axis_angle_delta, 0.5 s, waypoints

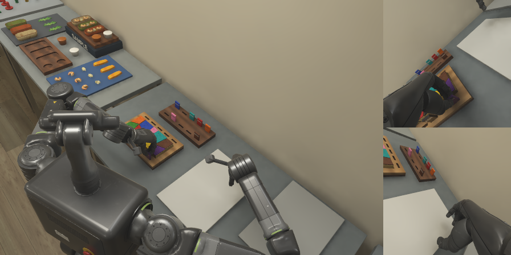R 392 -298 112, 0 1 -100, 98 18 0, 34, tips 15 13 124, 15 81 126, 6 43 74, -10 40 66, -22 39 60. L 355 53 67, 4 1 -100, -92 38 -4, 2, tips 15 -37 125, 23 -55 125, 6 -53 126, -10 -43 56, -22 -42 51. Base. Camera -225 -393 986, 63 28 -73, 47 -88 6

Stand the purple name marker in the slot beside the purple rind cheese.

right position: 0.0 0.0 0.0; gripper: 3.4; thumb: 0.0 0.0 0.0; index: 0.0 0.0 0.0; middle: 0.0 0.0 0.0; ring: 0.0 0.0 0.0; little: 0.0 0.0 0.0
left position: 0.0 0.0 -0.2; gripper: 0.0; thumb: 0.0 -0.3 -0.1; index: 0.0 0.2 0.0; middle: 0.0 0.2 -0.1; ring: 0.0 0.0 0.0; little: 0.0 0.0 0.0
base: 0.0 0.0 0.0
